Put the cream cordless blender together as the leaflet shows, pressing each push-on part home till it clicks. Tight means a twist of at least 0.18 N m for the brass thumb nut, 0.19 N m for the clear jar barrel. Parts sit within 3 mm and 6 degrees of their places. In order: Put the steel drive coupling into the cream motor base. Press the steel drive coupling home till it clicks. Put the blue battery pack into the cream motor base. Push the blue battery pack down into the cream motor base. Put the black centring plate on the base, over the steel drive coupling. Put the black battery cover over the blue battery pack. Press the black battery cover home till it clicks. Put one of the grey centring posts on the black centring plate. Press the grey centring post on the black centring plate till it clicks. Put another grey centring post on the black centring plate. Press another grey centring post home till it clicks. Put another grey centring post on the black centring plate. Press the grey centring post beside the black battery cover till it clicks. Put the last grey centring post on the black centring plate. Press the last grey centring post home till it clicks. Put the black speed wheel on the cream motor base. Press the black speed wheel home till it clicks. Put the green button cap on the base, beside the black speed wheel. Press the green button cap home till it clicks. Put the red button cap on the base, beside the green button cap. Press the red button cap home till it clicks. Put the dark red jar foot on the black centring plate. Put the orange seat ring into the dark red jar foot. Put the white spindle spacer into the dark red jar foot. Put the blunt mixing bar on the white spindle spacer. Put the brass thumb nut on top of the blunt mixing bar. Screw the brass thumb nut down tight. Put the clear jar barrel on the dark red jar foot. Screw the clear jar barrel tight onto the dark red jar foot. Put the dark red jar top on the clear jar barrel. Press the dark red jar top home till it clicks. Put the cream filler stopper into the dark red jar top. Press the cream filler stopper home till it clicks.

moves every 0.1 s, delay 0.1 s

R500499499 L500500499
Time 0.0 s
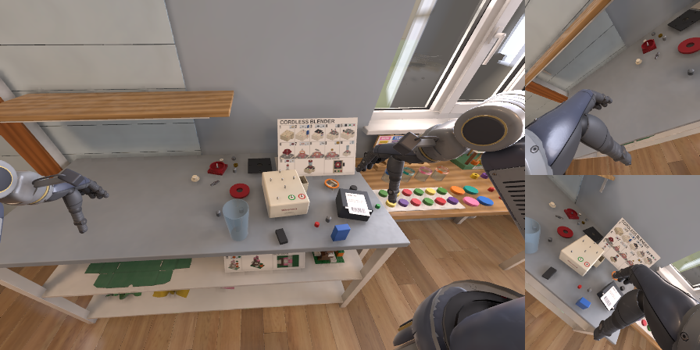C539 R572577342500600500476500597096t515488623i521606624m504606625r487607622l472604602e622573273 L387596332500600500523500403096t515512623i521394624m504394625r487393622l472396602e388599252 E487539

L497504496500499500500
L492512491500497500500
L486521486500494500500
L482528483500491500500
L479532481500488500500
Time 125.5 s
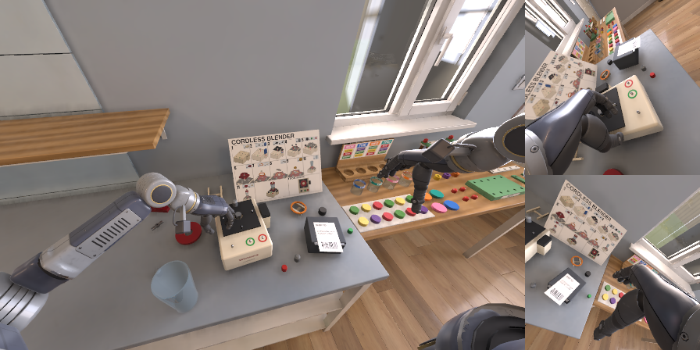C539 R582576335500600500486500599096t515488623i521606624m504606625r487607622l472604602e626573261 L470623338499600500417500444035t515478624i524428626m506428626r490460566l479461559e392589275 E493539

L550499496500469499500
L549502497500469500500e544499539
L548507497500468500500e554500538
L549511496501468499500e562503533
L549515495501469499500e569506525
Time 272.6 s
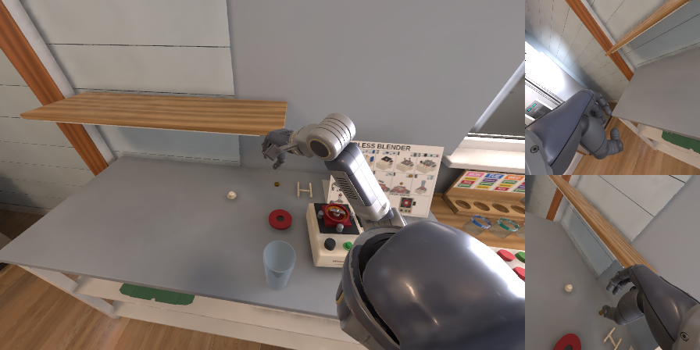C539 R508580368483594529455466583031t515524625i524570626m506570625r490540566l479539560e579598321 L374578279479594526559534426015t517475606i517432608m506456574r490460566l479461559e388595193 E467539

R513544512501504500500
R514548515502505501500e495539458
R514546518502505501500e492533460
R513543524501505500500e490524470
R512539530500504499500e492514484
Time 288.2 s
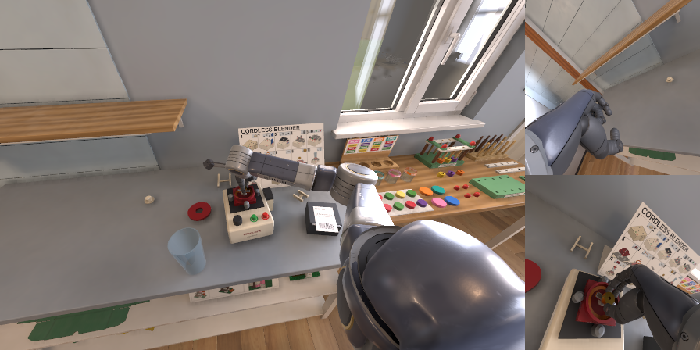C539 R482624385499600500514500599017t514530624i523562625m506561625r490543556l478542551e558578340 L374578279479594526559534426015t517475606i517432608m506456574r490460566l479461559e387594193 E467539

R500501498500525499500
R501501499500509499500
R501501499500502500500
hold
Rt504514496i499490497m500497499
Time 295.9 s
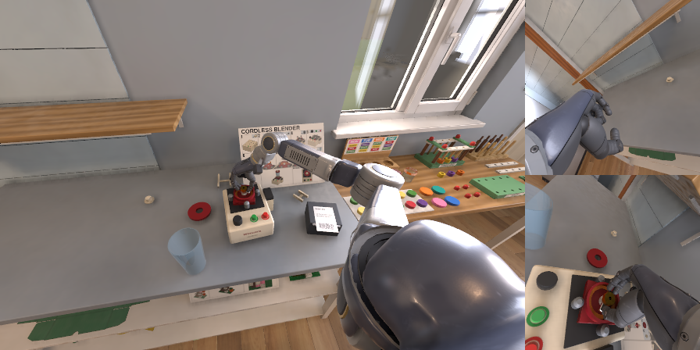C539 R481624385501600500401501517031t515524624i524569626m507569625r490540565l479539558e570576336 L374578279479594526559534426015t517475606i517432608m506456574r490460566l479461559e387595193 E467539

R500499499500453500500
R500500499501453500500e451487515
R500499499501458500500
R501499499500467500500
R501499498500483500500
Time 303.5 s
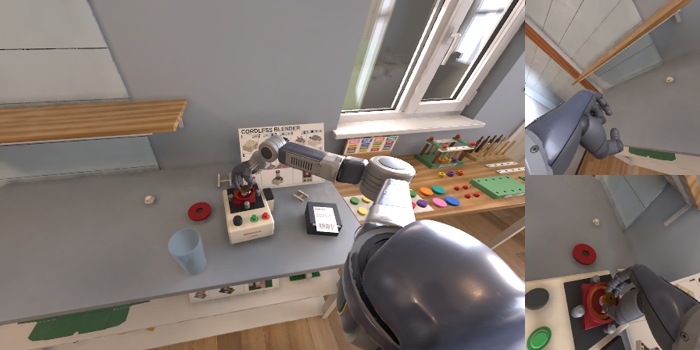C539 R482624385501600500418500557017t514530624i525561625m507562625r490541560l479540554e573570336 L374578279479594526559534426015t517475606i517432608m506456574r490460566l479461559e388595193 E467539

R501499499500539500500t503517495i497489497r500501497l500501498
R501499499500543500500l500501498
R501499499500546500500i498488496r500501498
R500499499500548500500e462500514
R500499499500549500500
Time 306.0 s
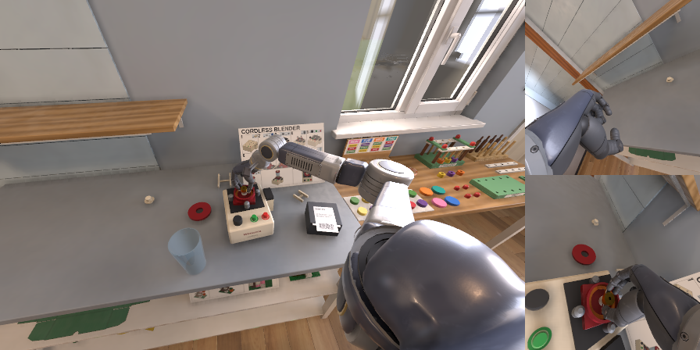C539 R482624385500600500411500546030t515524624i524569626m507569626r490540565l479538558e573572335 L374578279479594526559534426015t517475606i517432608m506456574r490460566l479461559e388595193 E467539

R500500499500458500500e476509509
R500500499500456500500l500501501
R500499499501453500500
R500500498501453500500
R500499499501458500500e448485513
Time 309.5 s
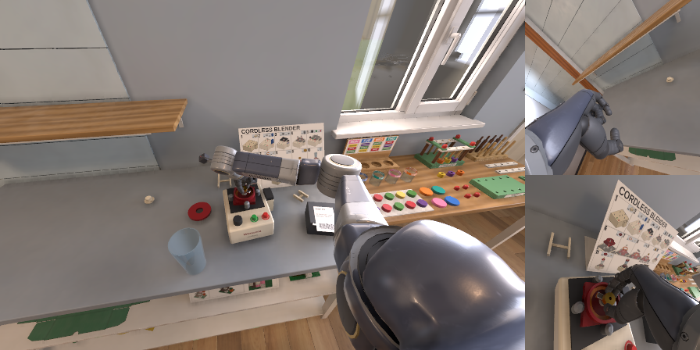C539 R482624385500600501541499591017t513530624i525561626m507562625r490542556l478542551e549573343 L374578279479594526559534426015t517475606i517432608m506456574r490460566l479461559e388595193 E467539

hold
hold
R500499499500499500500t503511497i498494498m500495498
R500499499500497500500t500502500i500499500m500499500
R500498499500489500500t500499500i500501500m500501500e511496499
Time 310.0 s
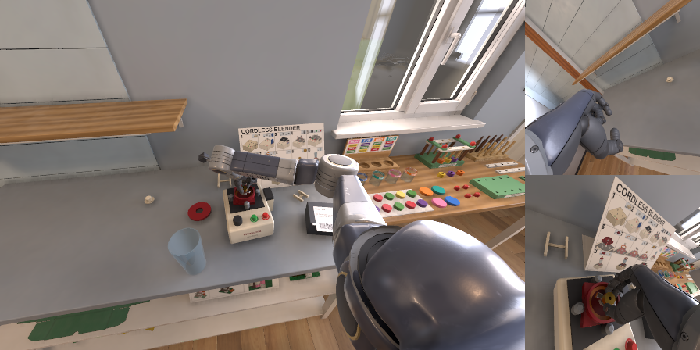C539 R482624385500600500542500591017t514530624i524562626m507562625r490543556l478542551e547573343 L374578279479594526559534426015t517475606i517432608m506456574r490460566l479461559e388595193 E467539

R500498499500478500500t500498500i500502500m500503500
R501499499500465500500t500497500i500503500m500503500
R501499499499455500500t500495500i500507500m500505500r500499501l500499501e540498490
R502499499499452500500m500505500r500499502
R502499499500453501500t501499500r500498506l500499504e534499487
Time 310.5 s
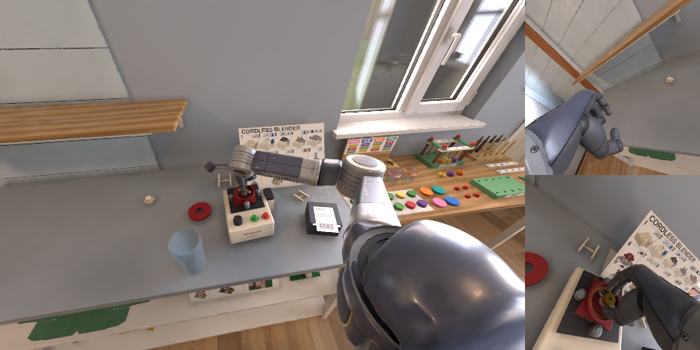C539 R482624385501600500483501599028t514525624i525567626m507567626r490543556l478541551e561572340 L374578279479594526559534426015t517475606i517432608m506456574r490460566l479461559e388595193 E467539

R501499500500456501500i499501500m500501500r500499504l501497505e525494490
R501499500500459501500r500498507l501498506
R501499500500462501500
R501500500500463501500r500499504l500501503
R501500500500463500500l500500502
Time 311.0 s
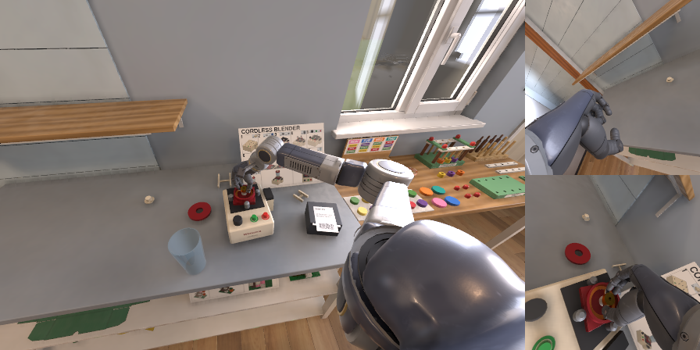C539 R482623385500600500418500557030t515524624i524570626m507569626r490540565l479539558e573572335 L374578279479594526559534426015t517475606i517432608m506456574r490460566l479461559e388595193 E467539

R501500500500460500500e483511506
R500499499500457500500
R500499499501454500500
R500500499501451500500e456493515
R500500499500453500500
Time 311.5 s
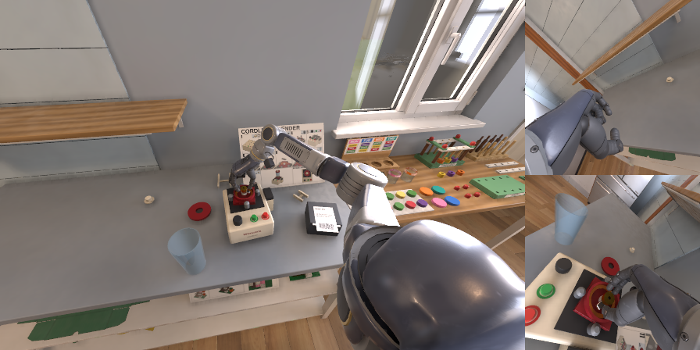C539 R482624385500600500402500479030t515524624i524569626m507569626r490540566l479539559e562577339 L374578279479594526559534426015t517475606i517432608m506456574r490460566l479461559e387595193 E467539

R501499499500459500500
R501499498500470500500
R501499499501486500500
R502499499
hold
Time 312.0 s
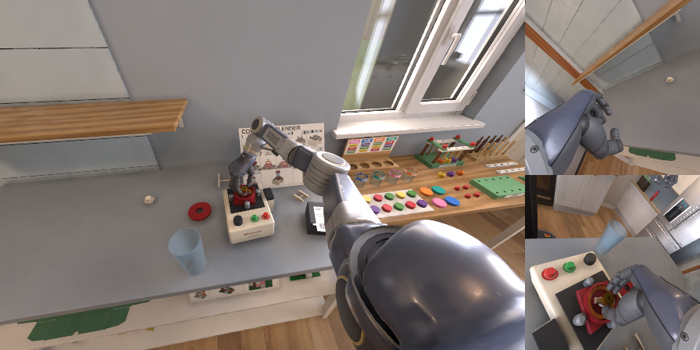C539 R482624385500600500427500431030t515524624i524569626m507569626r490540566l479539559e541572343 L374578279479594526559534426015t517475606i517432608m506456574r490460566l479461559e388595193 E467539

hold
hold
R500501499t500503500i500495500m500496500
Rt500505500i500493500m500494500
R501500499500501500500t500505500i500493500m500494500
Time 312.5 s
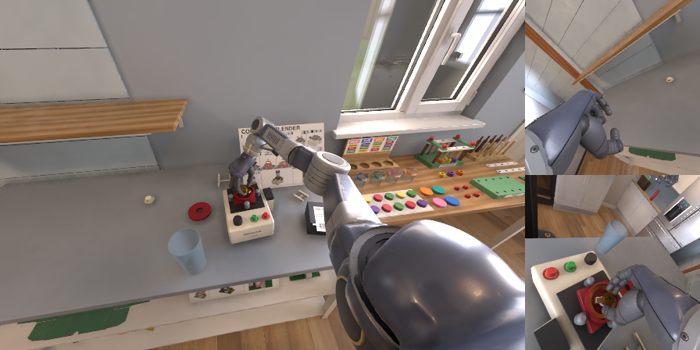C539 R482624385500600500427500431026t515526624i524567626m507567626r490540566l479539559e541572343 L374578279479594526559534426015t517475606i517432608m506456574r490460566l479461559e388595193 E467539

R501500499500504500500t500505500i500493499m500494499
R501500499500510500500t500499500i500498500m500494500
R502500499500519500500t500502499i500497499m500499499e526505497
R502500499500533500500t501510497i499494498m499496498r500500499l500501499
R502500499500544500500t502517495i498491497m499494496r500500497l501500497
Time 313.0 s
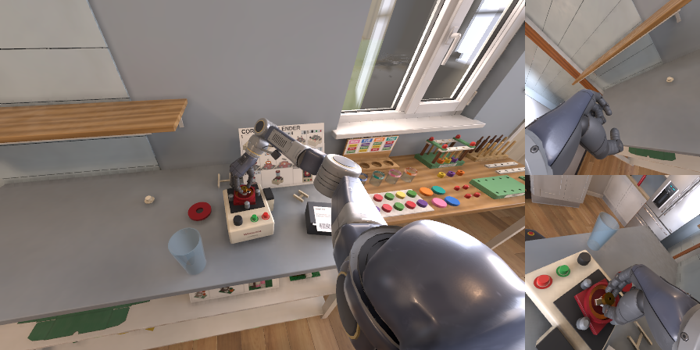C539 R482624385501600500414501450020t515527625i524562626m507563626r490540566l479539559e548574343 L374578279479594526559534426015t517475606i517432608m506456574r490460566l479461559e388595193 E467539

R502499500500548501500t503520494i498490497m499490496l501501497e546507485
R502499500500547501500r500500497
R501498500501544501500r500500497l501501498
R501499499501541500500t502517495l500500498e520485494
R501499499500539500500r500500497l500500498e510486498
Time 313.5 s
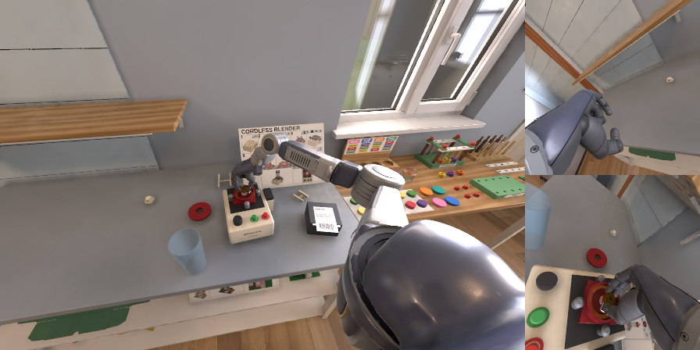C539 R482624385500600500406500533017t515530624i524561626m506563625r490540561l479540556e570576336 L374578279479594526559534426015t517475606i517432608m506456574r490460566l479461559e388595193 E467539

R501499499500538501500
R501499499500538501500r500501497l500501498
R501499499500539500500t502516495i498491497m500491496l500501498
R501499499500542500500t503518495i498490497m500490496l500501498
R501499499500545500500r499501499l500501498e471496513
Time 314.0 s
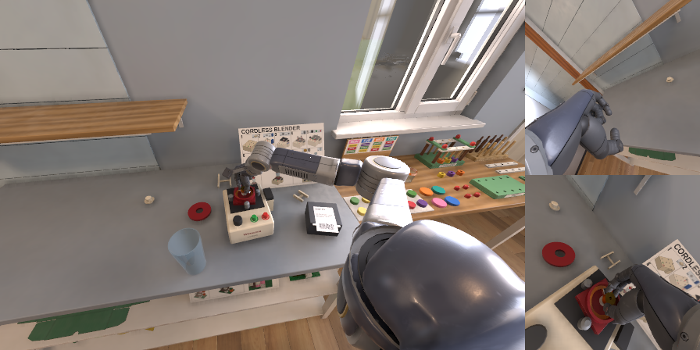C539 R482624385500600500452500588017t515530624i524561626m506563625r491541558l479541552e571570336 L374578279479594526559534426015t517475606i517432608m506456574r490460566l479461559e388595193 E467539

R501499499500548500500t503517495r499501499
R500499499500548500500t502515496i498491497m499491497e456501513
R500499499500543500500t501512496i498493497m500493497r500501499
R501499499500533500500t502514496i498492497m500492497e466502506
R501499499500518500500t502516495i499491497m500491496r500502499
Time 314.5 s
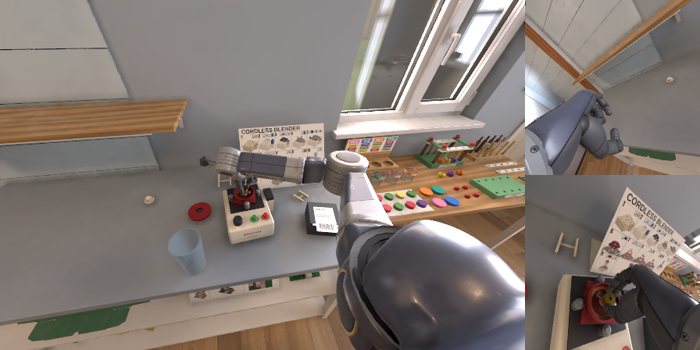C539 R482625385500600501534500594018t514529624i524561625m506563626r490542556l478542551e552571342 L374578279479594526559534426015t517475606i517432608m506456574r490460566l479461559e388595193 E467539

Rt502513497i499493498m499493497
hold
hold
R501499499499499500500t502508498i499495499m500495498
R501498499500497500500t500502500i500499500m500499500
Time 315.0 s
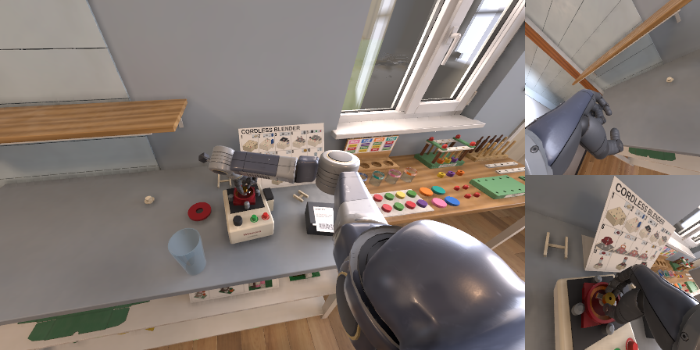C539 R482624385500600500543500590018t514529624i524561626m506563626r490543556l478542551e547571343 L374578279479594526559534426015t517475606i517432608m506456574r490460566l479461559e388595193 E467539

R501498499500488500500t500499500i500501500m500501500
R501498499500478500500t500498500i500502500m500502500e521497497
R501498499500465500500t500497499i500503499m500503499
R501498499500455500500t500495500i500507500m500506500r500499501l500500501e540497490
R502499499500452501500t500496500i500506500r500498504l500499504
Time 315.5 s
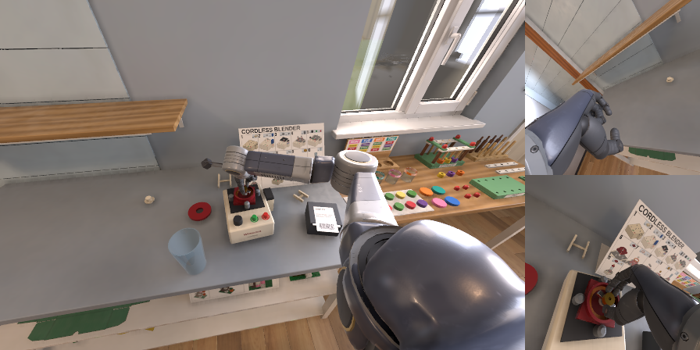C539 R482624385501600500501500600024t515526624i524565625m506566625r490543556l478542551e557570342 L374578279479594526559534426015t517475606i517432608m506456574r490460566l479461559e388595193 E467539

R502499499500453501500t500499500r500499503l500499503e534498487
R501499500500457501500i499501500r500498506l501498505e524494490
R500499500500461501500r500499504l500499503
R500499500500462501500r500500504l500500503
R500500500500463500500m500499499r500500502l500500502
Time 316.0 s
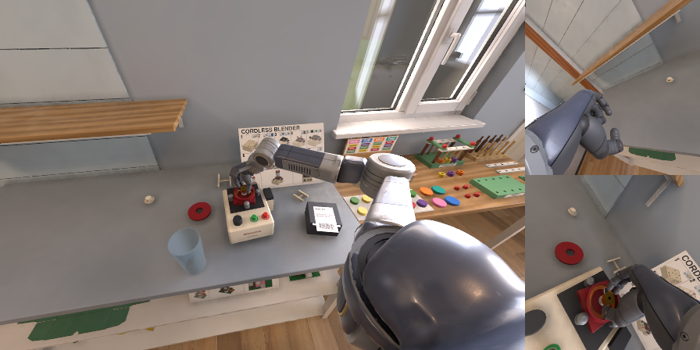C539 R482623385500600500427501568031t515524624i523570626m506570626r490541562l478540556e573568336 L374578279479594526559534426015t517475606i517432608m506456574r490460566l479461559e388595193 E467539

R501499500501463500500r500500502
R501499499500461500500r500500502l501500501e486514504
R500500499500459500500r500500502l501500501
R500500499500456500500
R500500499500453500500r500499501e457498515
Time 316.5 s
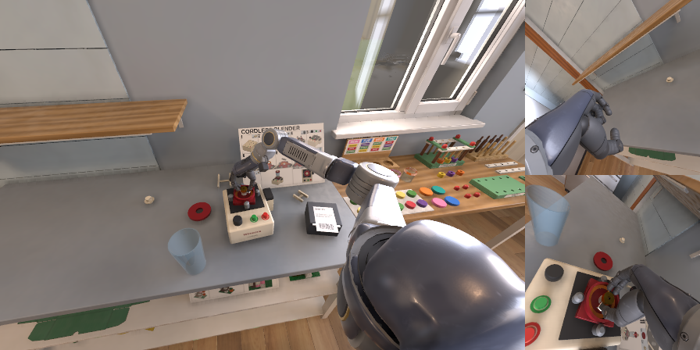C539 R482624385501600500400501500030t515524624i523570626m506569625r490541566l479540559e567576337 L374578279479594526559534426015t517475606i517432608m506456574r490460566l479461559e388595193 E467539

R500499499501453501500l500499501
R500499499501458500500
R501499499500467500500
R502499499500482500500
hold
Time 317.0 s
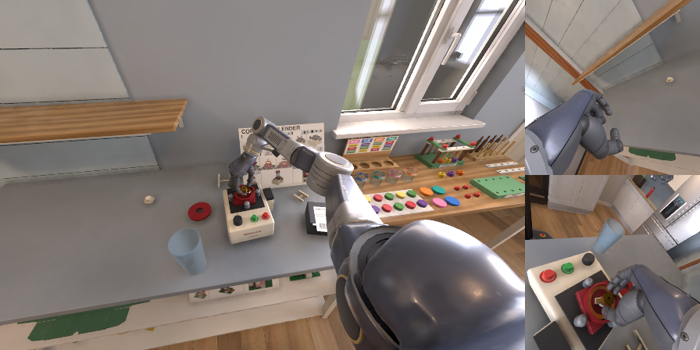C539 R481623385499600499426499432030t515524624i523570626m506569625r490540566l479539560e543573343 L374578279479594526559534426015t517475606i517432608m506456574r490460566l479461559e388595193 E467539

hold
hold
hold
R500500499t500501500i500497499m501499500
R500501499t500505500i500494499m501496500
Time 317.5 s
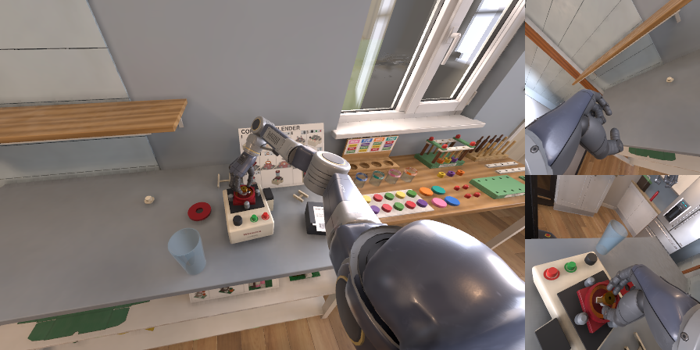C539 R482624385500600500427500431030t515524624i523570626m506569625r490540566l479539560e541572343 L374578279479594526559534426015t517475606i517432608m506456574r490460566l479461559e388595193 E467539

R500501499500502500500i500495500
R501500499500504500500t500504500i500496500m500496500
R501499499500510500500t500504500i500496500m500496500e513501499
R501499499500519500500t500499500i501500500m500496500
R502500499500532500500i500501500m500496500
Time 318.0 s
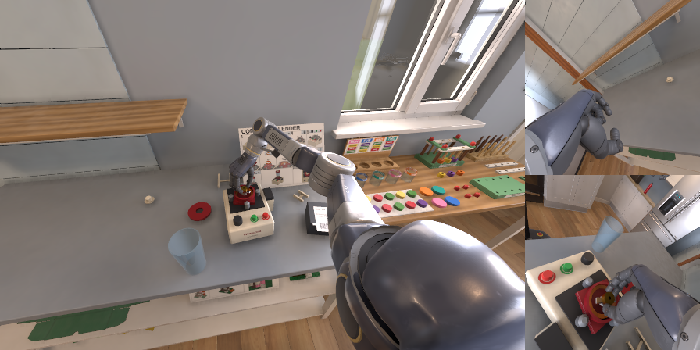C539 R482624385500600500420500440020t514529625i524564625m507563625r490540566l479539560e544573343 L374578279479594526559534426015t517475606i517432608m506456574r490460566l479461559e388595193 E467539

R502500499501544500500t501504499i500498499m499499499e551510487
R502499499501548500500t502513497i499494498m499496498r500501498l500501498
R502499498500547501500t502518495i499491498m499493497r500500497l501500497e539498486
R501499499500543501500t502518494i498490497m500491496r500500497l501501497
R500499499500538501500t503516495i498489497r500500497l501501497
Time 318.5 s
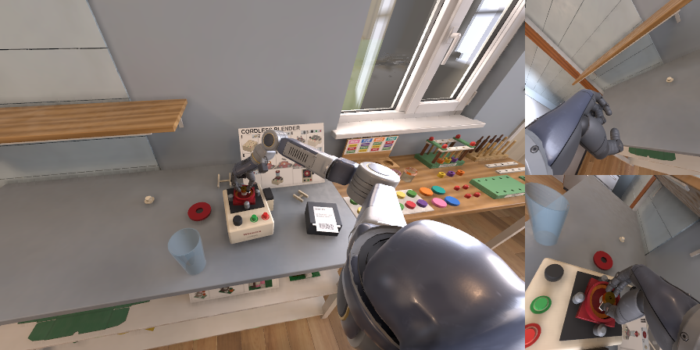C539 R482624385501600500402501518017t514531624i524564625m506563625r490540564l479539557e568576337 L374578279479594526559534426015t517475606i517432608m506456574r490460566l479461559e388595193 E467539

R500499499500536501500r500500497
R500499499500537500500t503516495m500492497r500500497l500500498e502494500
R500498499500538500500i498490497r500500497l500500498e496501502
R500499499500539500500
R500499499500542500500r500501497l500501498
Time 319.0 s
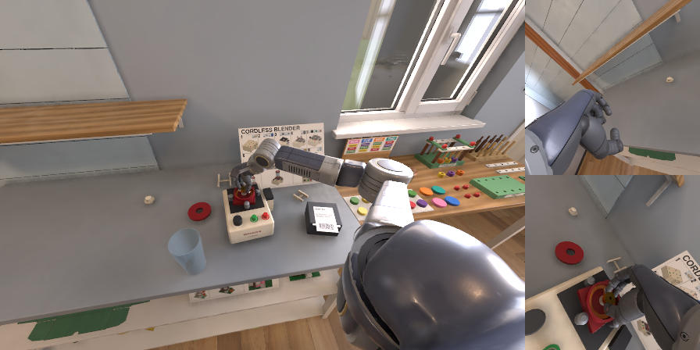C539 R482624385500600500437500578017t514531624i524563625m506562625r490540560l479540554e573572335 L374578279479594526559534426015t517475606i517432608m506456574r490460566l479461559e388595193 E467539

R500499499500546500500
R500499500500549500500e460499515
R500499500500549500500r499501498l500501498
R500498499500544499500e456499511
R500499499500535499500
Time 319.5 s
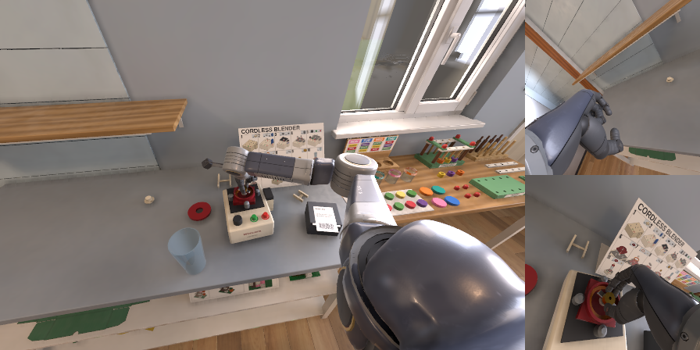C539 R482624385499600500520500598017t513531624i524563625m506562625r490541557l478541551e557572342 L374578279479594526559534426015t517475606i517432608m506456574r490460566l479461559e388594193 E467539

R501499499500520500500t505517495r500502499
hold
hold
Rt503512497i498493498m500495498
R500499500499497499500t500504499i500498499m500499499r500499500
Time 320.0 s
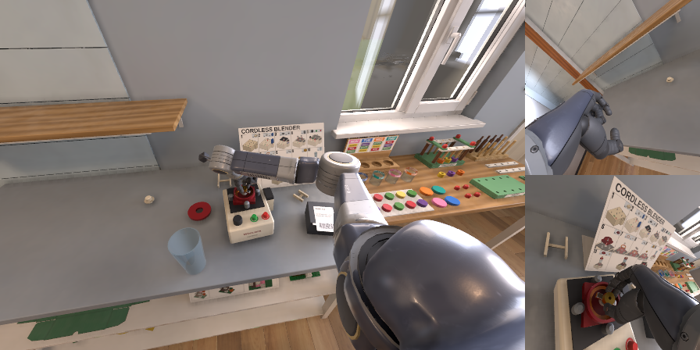C539 R482624385500600501543500590017t514530624i524563625m507562625r490543556l478542551e548572343 L374578279479594526559534426015t517475606i517432608m506456574r490460566l479461559e387594193 E467539

R500498500500488499500t499499500i500501500m500501500
R501497499500478500500t500498500i500502500m500503500
R501498499500465501500t500497500i500503500m500503500e535496493
R501498499500455501500t500496500i500504500m500504500
R502499499500452500500e540499487
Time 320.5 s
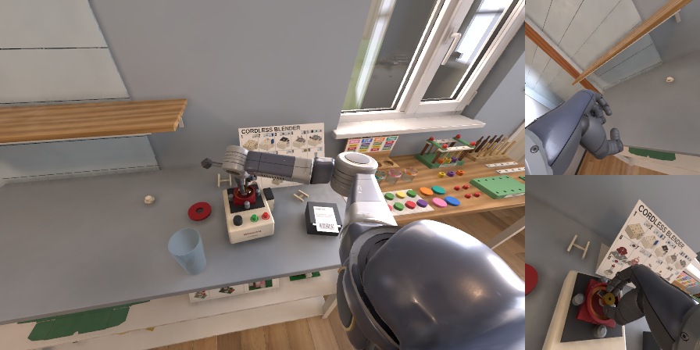C539 R482624385500600500502500600024t514527624i524566625m506565625r490542556l478542551e557571341 L374578279479594526559534426015t517475606i517432608m506456574r490460566l479461559e388595193 E467539

R502500499500453500500i500503500m500503500r500499502l500499501
R501499500500457500500t501499500r500497503l501498505e524496490
R500499500500461501500t501500500r500499506l500499504
R501500500500462501500t501500500i499500500r500499504l501498504
R501500499500463501500r500500503l500499504
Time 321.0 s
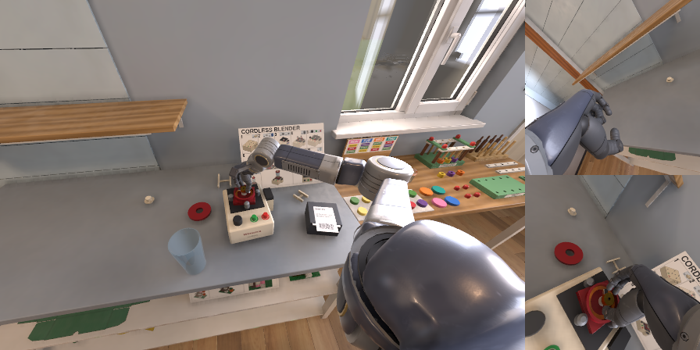C539 R482623385500600500427500569030t514524624i524569625m507569625r490540560l478540555e573570336 L374578279479594526559534426015t517475606i517432608m506456574r490460566l479461559e388595193 E467539

R501499499500463500500r500500502l501499504e494511501
R501500499500461500500r500500502
R500500499500459500500r500500502
R500500499500456500500r500500502l500500501
R500500499501453500500r500500502e458494516
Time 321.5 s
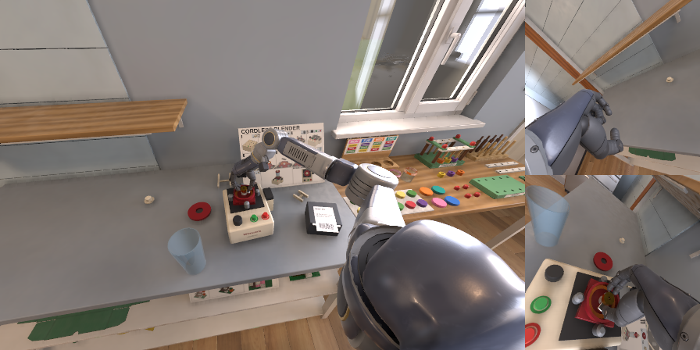C539 R482623385500600500400500501030t514524624i523569625m507569625r490540564l479539559e567577337 L374578279479594526559534426015t517475606i517432608m506456574r490460566l479461559e387595193 E467539

R500499499501453500500r500500502
R501499500501458500500
R501500499500467500500
R501499498500482499500
hold
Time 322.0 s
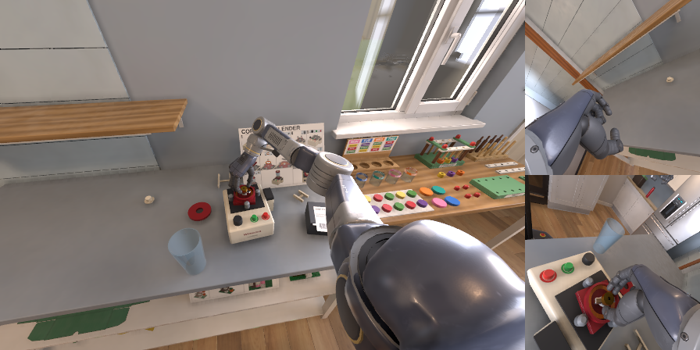C539 R481624385499600500426499432030t514524624i523569625m507569625r490540566l479539559e543573343 L374578279479594526559534426015t517475606i517432608m506456574r490460566l479461559e388595193 E467539

hold
hold
hold
R501501500t501501500i500499500m500499500
Rt501505500i500496500m500495500
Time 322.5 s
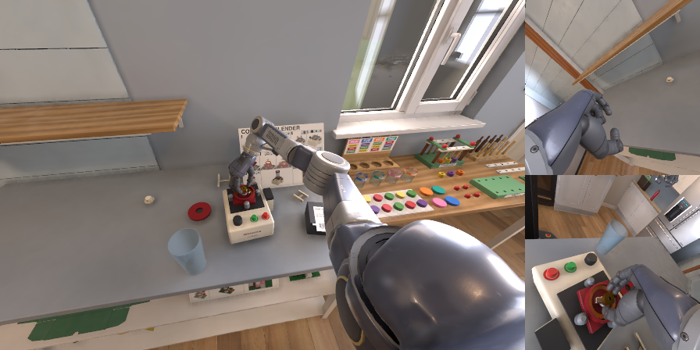C539 R482624385500600500427500431030t515524624i523569625m507569625r490540566l479539559e541572343 L374578279479594526559534426015t517475606i517432608m506456574r490460566l479461559e388595193 E467539

R501501498500502501500i500496500
R501500498500504501500t500504500i500495500m500495500
R501499499500510500500t500499500i500495500m500495500
R501499499500519500500i500495500m499500500e525504497
R501500499500533500500t500504499i500499499m500498499
